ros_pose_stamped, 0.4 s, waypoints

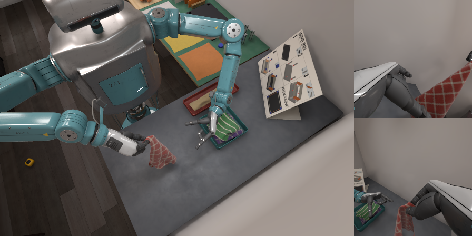R 465 -49 1177, -12 56 -82, 98 22 0, 0, tips 15 39 124, 16 53 125, 6 45 63. L 480 138 1002, -16 -97 -18, -99 16 0, 71, tips 15 12 123, 15 -104 124, 6 -43 74. Base. Camera 719 -42 1781, -40 19 -90, 52 86 -5
right_pose: {position: {x: 0.4648, y: -0.0486, z: 1.1770}, orientation: {x: -0.596, y: -0.744, z: -0.188, w: 0.235}}
right_gripper: {position: 0.0000}
right_thumb: {thumb_x: 0.0153, thumb_y: 0.0394, thumb_z: 0.1241}
right_index: {index_x: 0.0164, index_y: 0.0531, index_z: 0.1253}
right_middle: {middle_x: 0.0062, middle_y: 0.0452, middle_z: 0.0630}
left_pose: {position: {x: 0.4801, y: 0.1382, z: 1.0018}, orientation: {x: 0.497, y: -0.586, z: 0.413, w: 0.489}}
left_gripper: {position: 0.0706}
left_thumb: {thumb_x: 0.0147, thumb_y: 0.0118, thumb_z: 0.1231}
left_index: {index_x: 0.0152, index_y: -0.1042, index_z: 0.1242}
left_middle: {middle_x: 0.0062, middle_y: -0.0434, middle_z: 0.0745}
base: {forward: 0.0000, left: 0.0000, turn_left: 0.000}

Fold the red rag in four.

right_thumb: {thumb_x: 0.0183, thumb_y: 0.0644, thumb_z: 0.1132}
right_index: {index_x: 0.0213, index_y: 0.0288, index_z: 0.1135}
right_middle: {middle_x: 0.0061, middle_y: 0.0452, middle_z: 0.0629}
left_thumb: {thumb_x: 0.0148, thumb_y: 0.0117, thumb_z: 0.1231}
left_index: {index_x: 0.0151, index_y: -0.1052, index_z: 0.1242}
left_middle: {middle_x: 0.0062, middle_y: -0.0434, middle_z: 0.0744}
base: {forward: -0.0001, left: 0.0000, turn_left: 0.000}
